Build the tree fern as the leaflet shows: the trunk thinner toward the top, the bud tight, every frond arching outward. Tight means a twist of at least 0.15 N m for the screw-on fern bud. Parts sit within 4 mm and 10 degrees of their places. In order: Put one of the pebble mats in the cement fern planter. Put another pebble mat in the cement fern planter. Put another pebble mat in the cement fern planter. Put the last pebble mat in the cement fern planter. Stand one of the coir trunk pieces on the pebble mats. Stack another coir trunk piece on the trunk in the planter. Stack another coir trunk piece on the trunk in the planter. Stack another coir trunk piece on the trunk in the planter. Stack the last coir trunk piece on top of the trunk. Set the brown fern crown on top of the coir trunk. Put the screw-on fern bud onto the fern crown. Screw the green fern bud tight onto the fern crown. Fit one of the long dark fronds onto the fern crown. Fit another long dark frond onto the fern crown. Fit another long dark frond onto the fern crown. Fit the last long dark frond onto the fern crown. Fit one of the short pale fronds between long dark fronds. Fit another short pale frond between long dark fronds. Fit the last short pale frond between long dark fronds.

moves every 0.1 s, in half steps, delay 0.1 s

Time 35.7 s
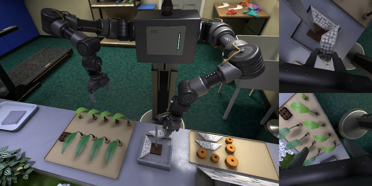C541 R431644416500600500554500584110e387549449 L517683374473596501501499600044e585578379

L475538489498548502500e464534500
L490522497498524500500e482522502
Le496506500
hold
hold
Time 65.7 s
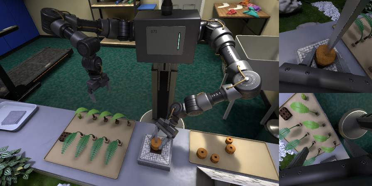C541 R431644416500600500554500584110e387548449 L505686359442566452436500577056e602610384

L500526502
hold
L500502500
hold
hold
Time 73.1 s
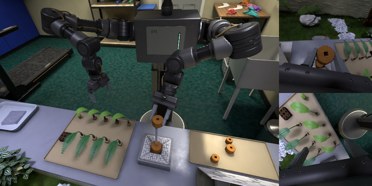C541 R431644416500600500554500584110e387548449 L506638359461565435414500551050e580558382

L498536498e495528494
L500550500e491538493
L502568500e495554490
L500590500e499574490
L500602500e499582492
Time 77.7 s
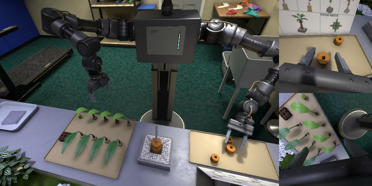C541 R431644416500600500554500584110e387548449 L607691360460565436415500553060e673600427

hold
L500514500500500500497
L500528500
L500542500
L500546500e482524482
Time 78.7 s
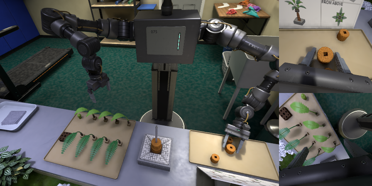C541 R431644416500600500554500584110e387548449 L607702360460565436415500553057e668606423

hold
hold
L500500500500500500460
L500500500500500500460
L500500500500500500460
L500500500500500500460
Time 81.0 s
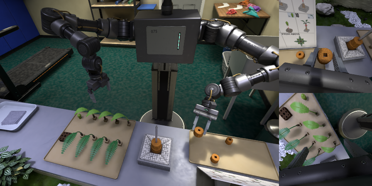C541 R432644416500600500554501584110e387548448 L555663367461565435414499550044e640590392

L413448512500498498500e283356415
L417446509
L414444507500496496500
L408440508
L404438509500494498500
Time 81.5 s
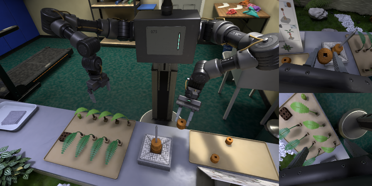C541 R431644416500600500554500584110e387548448 L532649370462565434414500550044e589557382

L405438510
L419448511e400436543
L441464509
L466480504
L488492501
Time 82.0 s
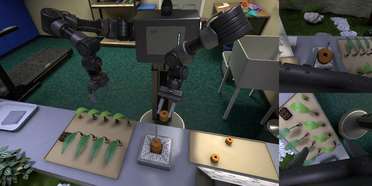C541 R431644416500600500554500584110e387548449 L513637372464565433412501548044e567544390

L500498500
hold
hold
L490490481500498500500
L480484462500494500500
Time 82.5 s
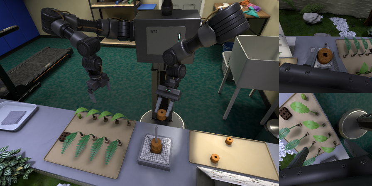C541 R431644416500600500554500584110e387548449 L512637372464565433412500548044e567544390

L472486445502492500500
L469494441502492500500
L475506452500494500500
L483514470
L493522489
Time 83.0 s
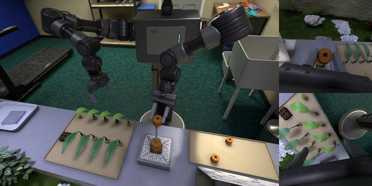C541 R431644416500600500554500584110e387548449 L506635360468566432410500543044e569546388

L498524496
L502530502
L500534500e485524496
L500552500
L500574500
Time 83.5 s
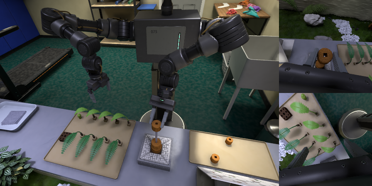C541 R431644416500600500554501584110e387548449 L505642359468565432410501543044e567553386

L500592500
L500596500e500598480
L500592500500500500500e510598483
L500584500e515594486
L500562500e515570490
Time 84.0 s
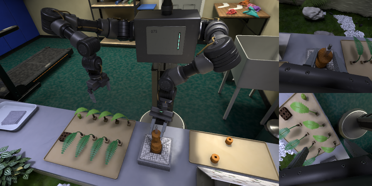C541 R431644416500600500554501584110e387548449 L505664359468566432410501543044e567575382

L500542500e515550492
L500520500e510528497
hold
hold
hold
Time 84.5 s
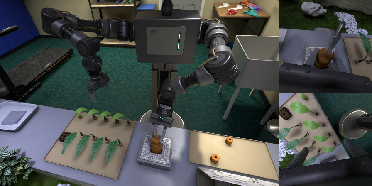C541 R431644416500600500554501584110e387549449 L505671359468565431410501543044e570582381

hold
L500502502502500500510
hold
hold
hold
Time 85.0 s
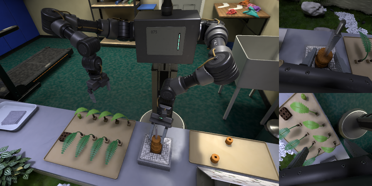C541 R431644416500600500554500584110e387549449 L505672359468566432410500543054e570582381

L507492509
L519482530
L531464543
L541448546498502500500
L559458526498506500500
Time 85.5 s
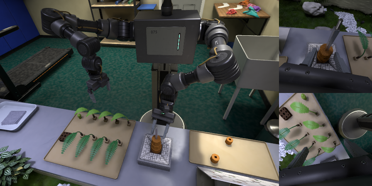C541 R431644416500600500554500584110e387549449 L510666366468566432410500543054e571579381

L578492499500512500500
L596526477502514500500e671508485
L601538469502516500500
L597538469500516500500
L595540471500518502500e685558536
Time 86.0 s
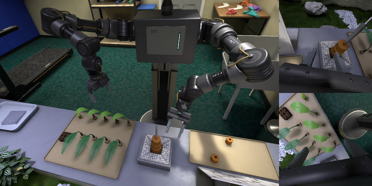C541 R432644416500600500554500584110e387548449 L531670362461566436415501553054e605580380

L599542471498520502500e691580557
L609544468498520502500e686586578
L613546465498520502500e656576587
L613546463498520502500e628556586
L609548466498520502500e595538574
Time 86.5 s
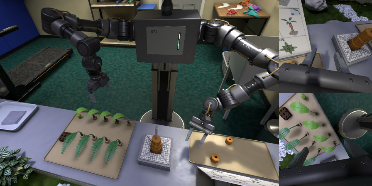C541 R432643416500600500554501584110e387548449 L557681355451566443424500566054e645598397

L607546468498520500500e573522562
L601544471500518500500e556520554
L586536474500514502500e539516540
L565528483500510502500e521506522
L535516490500506500500
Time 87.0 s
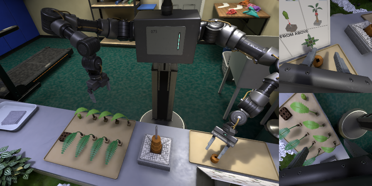C541 R432643416500600500554501584110e387548449 L579690348443565450434500575054e657602408

L512506497
hold
hold
hold
L502514500500500500497
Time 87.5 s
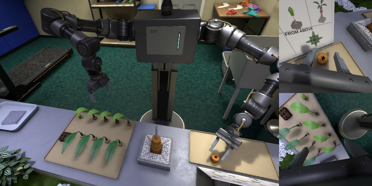C541 R431644416500600500554500584110e387548449 L581691348443566451435500576054e658601408

L502528500500500500497
L500542500
L500544500
L502542500
L500532500
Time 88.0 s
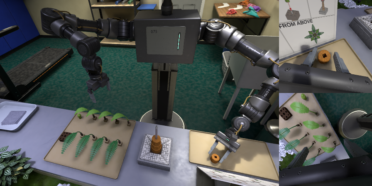C541 R431644416500600500554500584110e387548449 L581700348443566451435500576051e654607407

L500516500
L500506502
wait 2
L500500500500500500460
L500500500500500500460
L500500500500500500460
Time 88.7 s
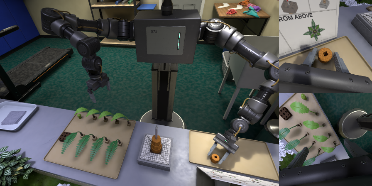C541 R431644416500600500554500584110e387548449 L581702348443566451435500576051e654609407

L500500500500500500460
hold
hold
L498486500
L496462500
L479438506
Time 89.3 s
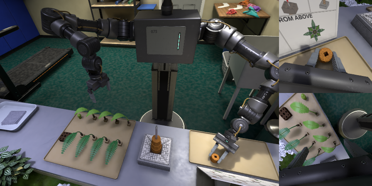C541 R431644416500600500554500584110e387548449 L581699347443565451435500576038e655607407

L450426518
L420418527e494460481
L409418528
L408418526
L407418528
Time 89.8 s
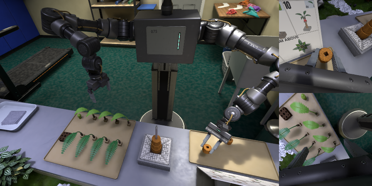C541 R431644416500600500554500584110e387548449 L566682352443566451435500576038e655600405

L409418528
L407418530e451456453
L409416528
L409416528
L409420528
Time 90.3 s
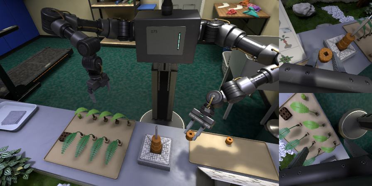C541 R431644416500600500554500584110e387548449 L542660360443565451435500576038e641588393

L407418528e404428448
L411420528e394416453
L411418528e389408464
L420428525e397416475
L440446519e418432487
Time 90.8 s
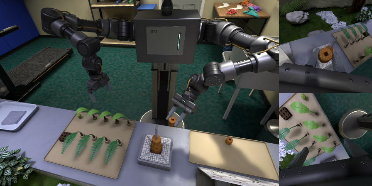C541 R431644416500600500554500584110e387548449 L520641367442565451435500576038e617569383

L463466512500500500500e451456495
L485484506
hold
hold
hold
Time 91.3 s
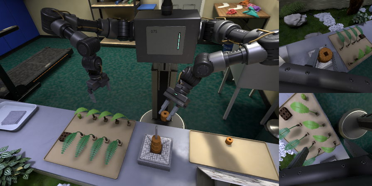C541 R432644416500600500554500584110e387548448 L515637368442565451435500576038e610563382

L480500484
L462500468
L447504456
L449508457500498500500
L465518472
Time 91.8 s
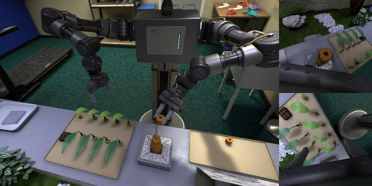C541 R431644416500600500554501584110e387548449 L508637362443566451435500576038e605565381

L485528488
L500536498
L504544502e500534496
L502562502e497548494
L502592500e499572494
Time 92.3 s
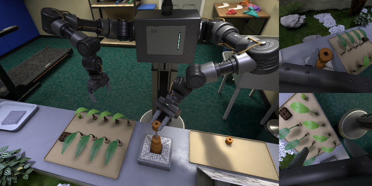C541 R432643417500600499554501584110e387548449 L505647359443565450434500575038e601573379

L498594498e502582500
L502582500e502570502
L502560500
L500540500
L500520502
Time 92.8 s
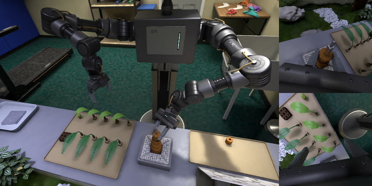C541 R432643416500600500554501584110e387548449 L505664359443566450434500575038e601587379

L500508500
hold
hold
L500502500500500500510
hold
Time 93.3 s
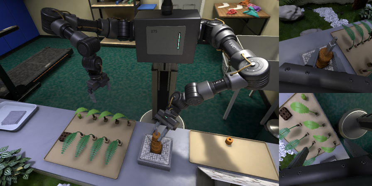C541 R431644416500600500554501584110e387548448 L504665359443565450434500575038e601589379

hold
hold
L509492509
L524482521
L548478531
